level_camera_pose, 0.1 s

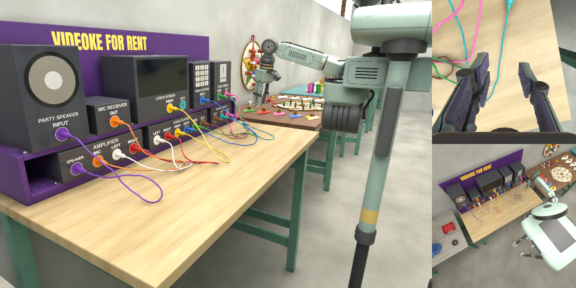R 213 224 1381, -10 99 12, 78 0 63, 38. Base. Camera 369, 0 31 95, 100 -1 0
R553556595490599512578500563038 B500500500

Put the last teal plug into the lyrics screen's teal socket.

R550566608491599512581500559038
